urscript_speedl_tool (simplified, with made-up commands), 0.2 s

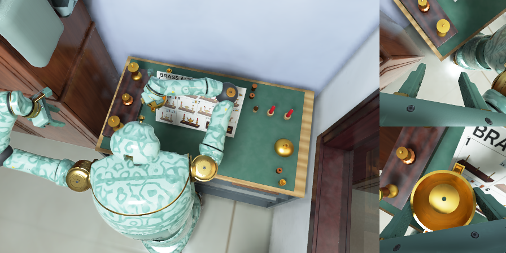R -182 1180 578, -15 95 28, 88 0 48, 100. L -535 1034 426, 28 95 15, 45 1 -89, 58. Base. Camera 1444, -2 94 35, 100 2 0

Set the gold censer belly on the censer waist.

right: speedl(in_tool([0.119, -0.170, 0.108, -0.02, 0.02, 0.07]), a=5)
right: rq_move(46)
left: speedl(in_tool([0.000, 0.000, 0.000, 0.00, 0.00, 0.00]), a=5)
left: rq_move(121)
set_base([0.000, 0.000, 0.00])
